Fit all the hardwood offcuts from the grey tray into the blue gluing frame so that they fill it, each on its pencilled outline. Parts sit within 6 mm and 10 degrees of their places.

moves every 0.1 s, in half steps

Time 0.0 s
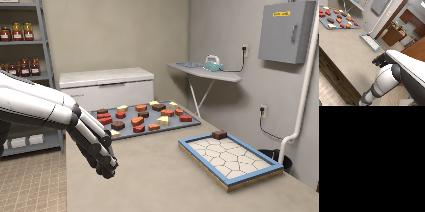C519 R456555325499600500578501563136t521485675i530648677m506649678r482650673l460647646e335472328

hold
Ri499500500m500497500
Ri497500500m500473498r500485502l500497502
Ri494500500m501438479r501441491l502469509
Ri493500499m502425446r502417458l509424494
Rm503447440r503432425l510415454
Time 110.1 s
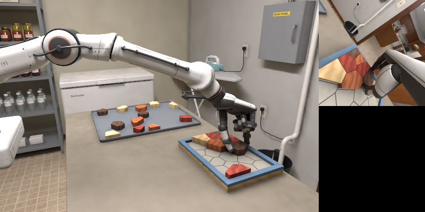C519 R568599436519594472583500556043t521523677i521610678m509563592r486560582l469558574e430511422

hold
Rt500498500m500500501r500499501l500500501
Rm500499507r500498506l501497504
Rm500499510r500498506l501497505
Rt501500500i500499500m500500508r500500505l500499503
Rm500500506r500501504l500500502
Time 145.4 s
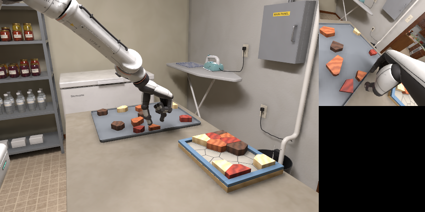C519 R492595485500600499579501561024t521535677i522598678m509562606r486557594l470555584e411471399

R474510532
R485506518
hold
hold
hold
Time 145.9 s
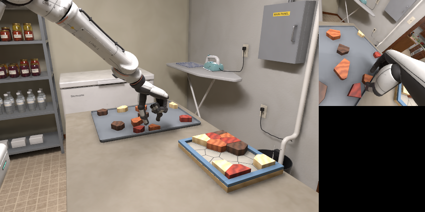C519 R489597490500600499579501562024t521535677i522598678m509562606r486557594l470555584e410473402

hold
R499502498
R499508498
R499516498
R498520496
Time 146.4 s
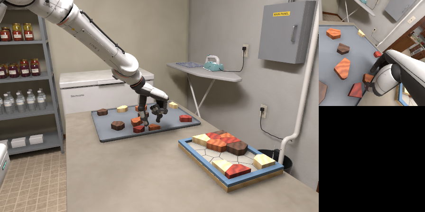C519 R489599490500600499579501562024t521535677i522598678m509562606r486557594l470555584e411474403

R498520496
R499516498t500503500i500499500
R499510498t500505500i500497500
R499504498
Rt500504500i500497500
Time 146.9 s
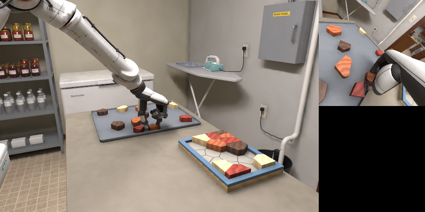C519 R489603490500600499579501562019t522539677i522597678m509562605r486557594l470555584e412476404

Rt500504500i500496500
Rt500499500
Rt500502499i500498499m500500499r500500499
Rt500504499i500498499m500500496r500500496l500501497
Rt500506499i500497499m500499495l501500496
R500496496m500500495r500500496l501501496
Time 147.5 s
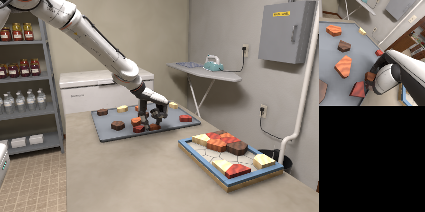C519 R489603490500600499579501562017t522540676i522595678m509562603r486557591l470556582e412476404

R500488496m500500495r500500496l501501497
R499478498i500496499m500500496r499501496l500501497
R499468498m500501496l500501497
R500462496r499501497
R505456488500506500500m500501498r500502498
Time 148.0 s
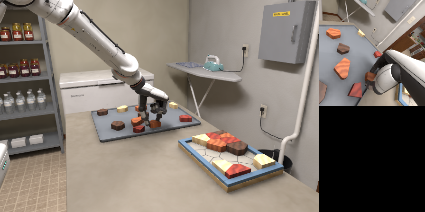C519 R489599490500600499579500562017t521541676i522595677m509562596r486558586l470558577e410473402

R513458479500512500500i500495499l500500499
R523464467500520500500t500505499m500500499r500501499
R529474457500526500500m500500499r500501498l500500499
R532484450500532500500m500500498
R536488446498536501500t501505499l501501499
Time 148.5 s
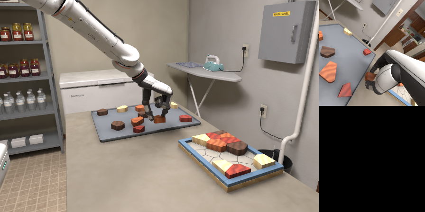C519 R495589481500600500590500544017t521541676i521595677m509563593r486560583l469558576e409469397

R540494444498536501500
R542496445499536498500
R540500444499538498500
R538500445497536499500
R541500441497536499500
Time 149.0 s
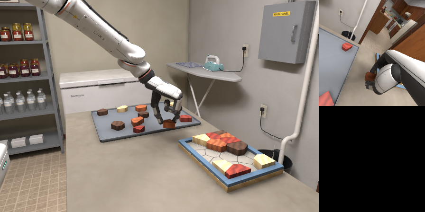C519 R506589467499600500599501511017t522541676i521595677m509563592r486560582l470559575e411470396

R542498443499538498500
R540498444499538498500
R538498445497536499500
R540500444497536499500
R541500441497538499500
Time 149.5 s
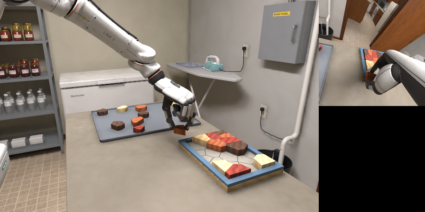C519 R516589453499600500598501480017t522541676i521595677m509563592r486560582l470559575e416473395

R540498444497536499500
R540498444499536498500
R540500444500536500500
R540504444498538501500
R540506444497536499500t499505499l500500499
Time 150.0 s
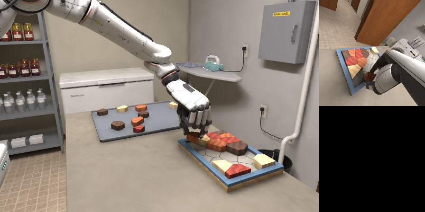C519 R529589437499600500583501445017t522541676i521595677m509563592r486560582l470559575e423479395

R538506445497536499500
R534506449499532498500
R528508459500526500500
R519508471498518501500
R513504482497512499500
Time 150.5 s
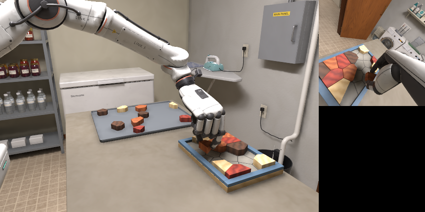C519 R537592425499600500565501424017t521541676i521595677m509563592r486560582l469559574e431487395

R506500490
hold
hold
hold
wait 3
R500502500499502503500
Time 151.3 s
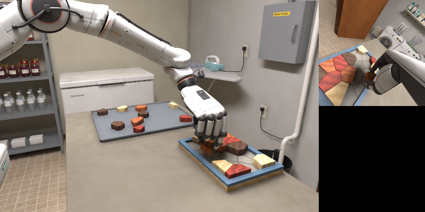C519 R538592424500600499564499423017t521541676i521595677m509563592r486560582l469559574e432488395

R503508501501504506500
R503516501
R499520498
R496522497500500500500
R499520498
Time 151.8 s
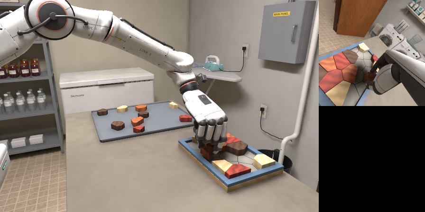C519 R538597424496600499562502422017t520541676i521595677m509563592r486560582l469559574e434493396

R499516498
R495510496
R494504497
R496500497
hold
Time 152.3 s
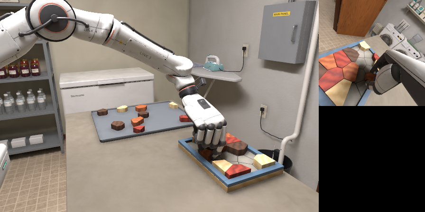C519 R538600424497600499562501422017t520541676i521595677m509563592r486560582l469559574e434493396

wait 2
Rt501504499i501496499
Rt500501500i500499500
Rt500499500i500501500
Rt500499500i500502500
Rt500498500i500502500
Rt500498500i500502500
Rt500498500i500501500m500500501r500500501l500500501
Rt501497500m500499506r500499503l501498505
Rt501497500m500500508l500499504
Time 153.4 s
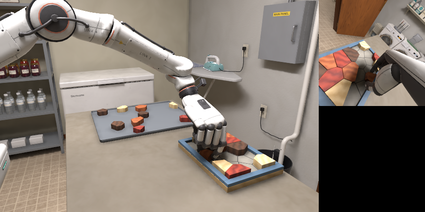C519 R538600424497600499562501422022t521536677i521598677m509562596r486559584l469557577e435493396

Rm499500509r500496506l500500504
Rm499500507r500497505l500500504
Rm500500503r500498505l500500502
R499490498m500500503r500500503l500500502
R499482498r500500502l501500502
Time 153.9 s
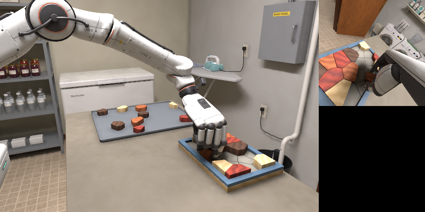C519 R538599424497600499562501422024t521535676i522599678m509562604r486556591l469557581e434493396

R498472496r500501502
R496468500t500496500i500503500r500501502l501499501
R488472511500494500500t500490500i500509500l500499501
R478480526500486500500t500489500i500510500l500499501
R464486543500480500500
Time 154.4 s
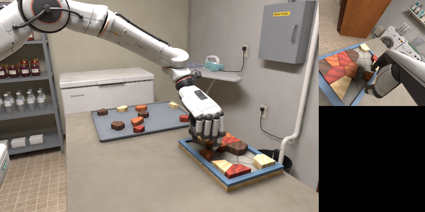C519 R535592428497600499568501426039t521525677i522608678m509562606r486557594l469556584e431488396

R452488558500474500500l501499501
R442492569500468500500
R439494575502466499500
R437496576502466499500
R436498579502464499500
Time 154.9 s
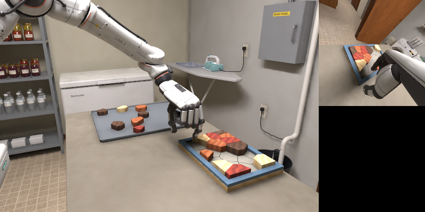C519 R519591448498600498587501451041t521523677i522609678m509562606r486557594l470555585e421480399

R436498579502462499500
R439498575503464501500
R439496575503464501500
R437496576503464501500
R436496579503464501500
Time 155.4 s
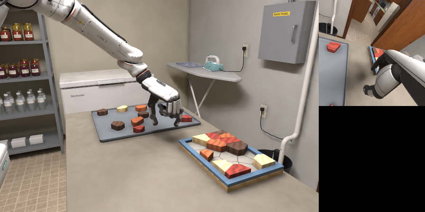C519 R504591468499600498598500480041t521523677i522609678m509562606r486557594l470555585e411475403

R437498576503464501500
R439498575503464501500
R439498575503464501500
R438502578503464501500
R438504578503464501500
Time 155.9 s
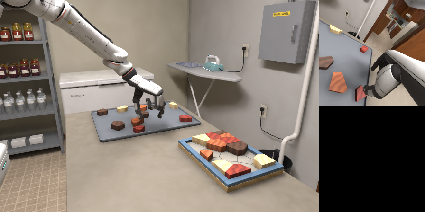C519 R485592492500600498598500518041t521523677i522609678m509562606r486557594l470555585e404474407

R438508578503464501500
R439512575503464501500
R445516567503468501500
R457516554503474501500
R470512537504482503500
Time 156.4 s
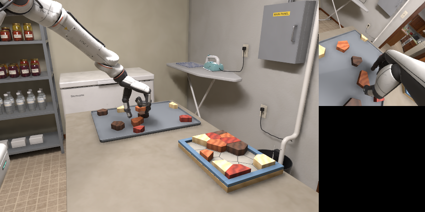C519 R471596510500600498589501545041t521523677i522609678m509562606r486557594l470555585e401477413

R481508524504488503500
R491502509
R498500501
hold
hold
